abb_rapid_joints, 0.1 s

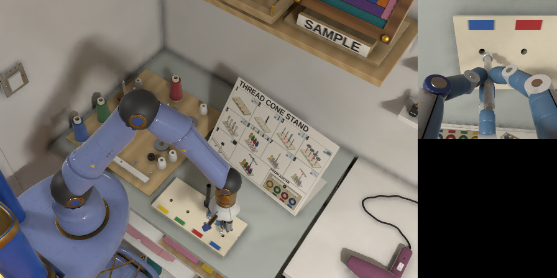R joints 34 32 -23 113 20 39 -130, 314 -337 107, 0 0 -100, 50 87 1, 4, tips 0 -9 146, 9 6 146, -10 5 146. Torso joints 581. Base. Camera -275 -647 1439, 50 32 -80, 59 -81 4
MoveAbsJ [34.2,31.8,-23.3,113.3,20.0,38.7,-130.0], vmax, fine, tool0;
g_MoveTo 4.4;
Set_thumb [0.0,-8.6,146.1];
Set_index [9.0,5.8,145.8];
Set_middle [-9.9,5.3,146.3];
Set_torso [580.8];
Set_base [0.0,0.0,0.0];

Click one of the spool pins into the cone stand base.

MoveAbsJ [34.5,31.9,-23.1,113.4,20.2,38.3,-130.3], vmax, fine, tool0;
g_MoveTo 0.0;
Set_thumb [0.0,-0.1,141.7];
Set_index [-4.0,0.5,138.7];
Set_middle [4.2,-2.7,137.2];
